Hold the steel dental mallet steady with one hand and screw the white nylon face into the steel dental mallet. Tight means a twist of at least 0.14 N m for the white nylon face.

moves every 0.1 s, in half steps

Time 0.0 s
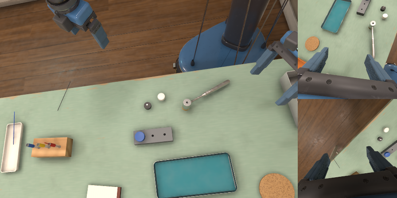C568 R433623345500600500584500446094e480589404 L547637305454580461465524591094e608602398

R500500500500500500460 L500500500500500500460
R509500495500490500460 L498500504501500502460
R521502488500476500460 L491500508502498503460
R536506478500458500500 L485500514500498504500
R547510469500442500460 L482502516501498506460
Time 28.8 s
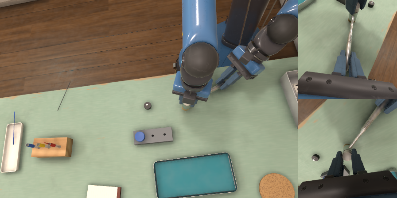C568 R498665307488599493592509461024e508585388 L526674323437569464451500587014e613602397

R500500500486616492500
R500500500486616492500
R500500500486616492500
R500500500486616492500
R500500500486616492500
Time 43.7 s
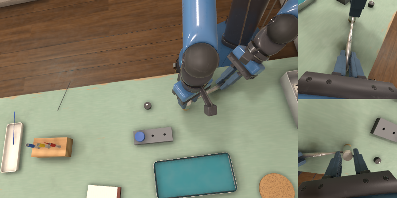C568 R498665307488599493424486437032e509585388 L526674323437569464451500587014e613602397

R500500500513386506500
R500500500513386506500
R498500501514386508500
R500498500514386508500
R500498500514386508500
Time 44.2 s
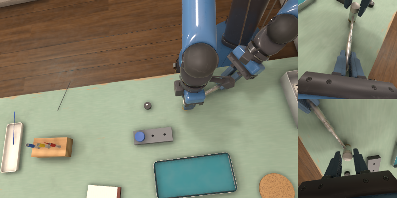C568 R498665307488599493522496403032e508584388 L526674323437569464451500587014e613602397

R500500500514384508500
R500500500514386508500
R500500500514386508500
R500500500514386508500
R500500500513386506500
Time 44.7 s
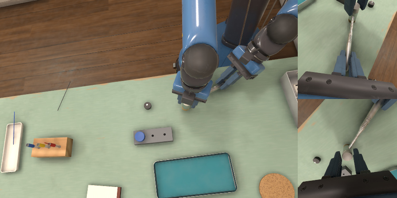C568 R498665307488599493596510475032e508584387 L526674323437569464451500587014e613602397

R501498502513386506500
R499500503512384509500
R500500500512384509500
R500498500514386508500
R500498500514386508500
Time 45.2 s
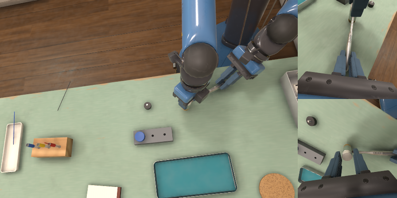C568 R498665307488599493564513576032e508585388 L526674323437569464451500587014e613602397

R500500500514386508500
R500500500514386508500
R500500500512386509500
R500500500512386509500
R500500500514386508500
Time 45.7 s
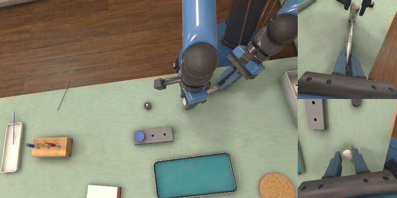C568 R498665307488599493461502592032e508585388 L526674323437569464451500587014e613602397

R500498500514386508500
R500498500513386506500
R500500500513394506487
R500500500508434505500
hold
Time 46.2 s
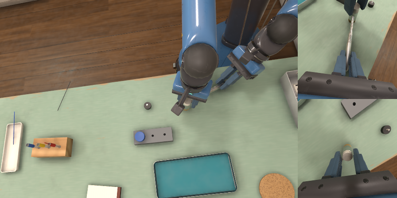C568 R498665307488599493406491532029e508584388 L526674323437569464451500587014e613602397

R501500502500496500500
hold
hold
R500500500500508500493
R500500500495550496504
R500500500489594493500
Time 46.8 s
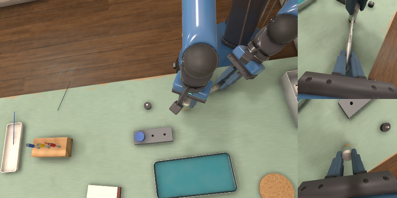C568 R498665307488599493412493547024e508584388 L526674323437569464451500587014e613602397

R500500500486612492500
R500500500486614492500
R500500500486614492500
R500500500486616492500
R500500500488616491500
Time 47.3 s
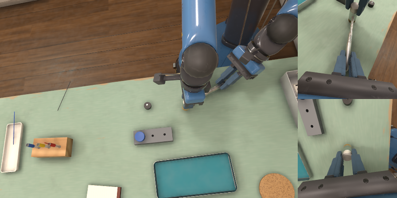C568 R498665307488599493501507600024e508585388 L526674323437569464451500587014e613602397

R500500500488616491500
R500500500486616492500
R500500500486614492500
R500500500486614492500
R500500500486616492500
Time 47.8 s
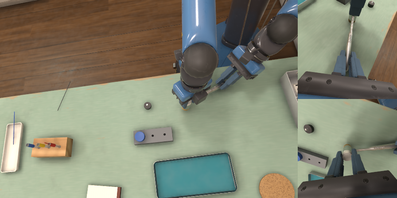C568 R498665307488599493589514543024e508585388 L526674323437569464451500587014e613602397

R500500500488616491500
R500500500488616491500
R500500500486616492500
R500500500486612492500
R500500500489592493500
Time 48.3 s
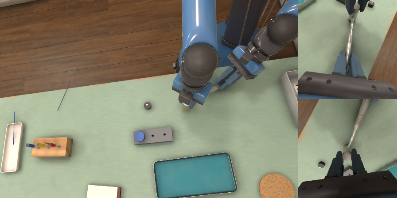C568 R498665307488599493579505439024e508584388 L526674323437569464451500587014e613602397

R500498500491574493500
R500498500492566495500
R500498500492564495500
R500498500492564495500
R500498500492564495500
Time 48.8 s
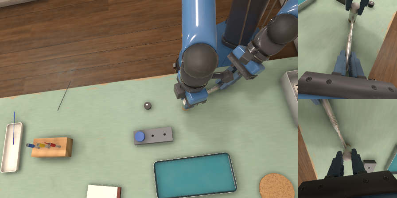C568 R498665307488599493525496403024e508584388 L526674323437569464451500587014e613602397

R500498500492566495500
R500498500492566495500
R500500500492566495500
R500500500491564496500
R502500499493550497500
